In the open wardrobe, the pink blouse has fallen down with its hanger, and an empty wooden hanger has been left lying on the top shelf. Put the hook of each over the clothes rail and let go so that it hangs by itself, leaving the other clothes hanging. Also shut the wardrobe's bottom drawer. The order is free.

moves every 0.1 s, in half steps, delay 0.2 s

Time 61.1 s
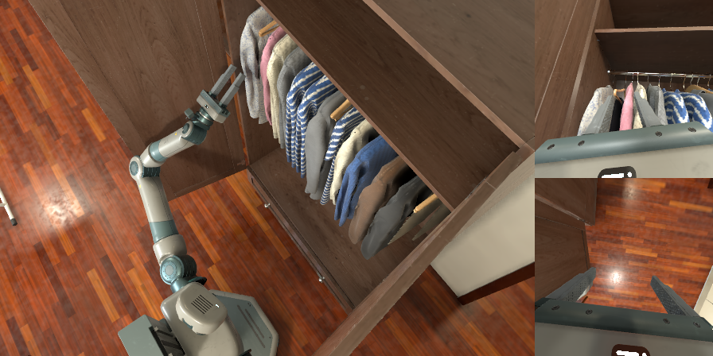C565 R603906221500600500556500417128e530857182 L463804491562447558557479421048e360899447

L498498498
hold
hold
hold
L498496498
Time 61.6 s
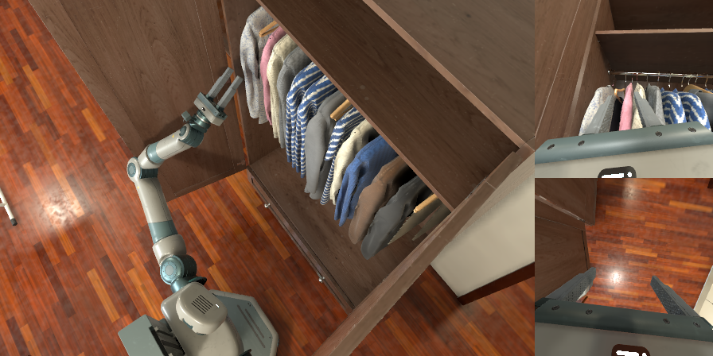C565 R603906221500600500556500417128e530857182 L463805490562448558557479420048e360899447

L496496496
hold
hold
hold
hold
hold
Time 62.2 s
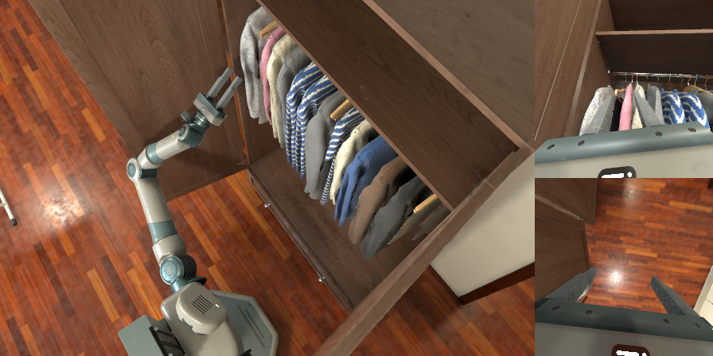C565 R603906221500600500556500417128e530857182 L463804490562448558557479420048e360899447

hold
hold
hold
hold
hold
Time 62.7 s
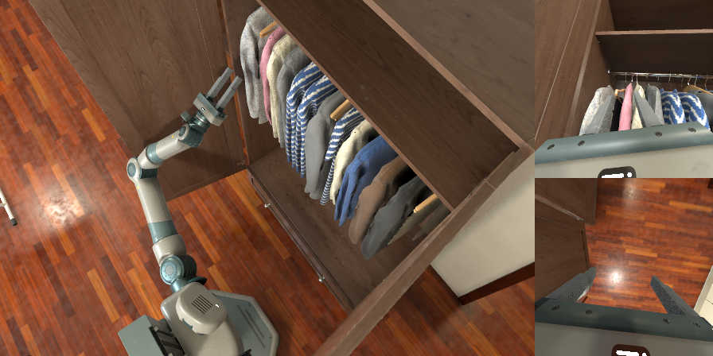C565 R603906221500600500556500417128e530857182 L463804490562448558557479420048e360899447

hold
hold
hold
hold
hold
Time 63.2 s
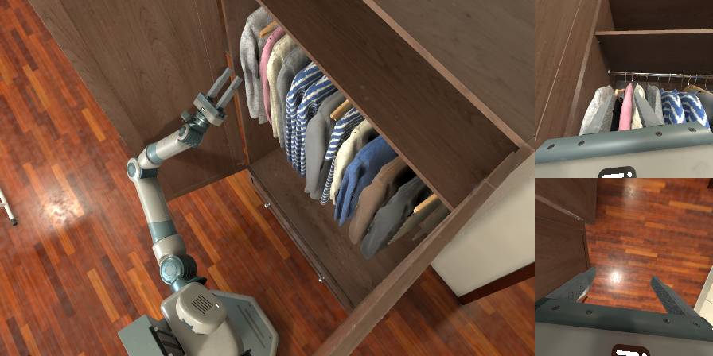C565 R603906221500600500556500417128e530857182 L463805490562448558557479420048e360899447

done
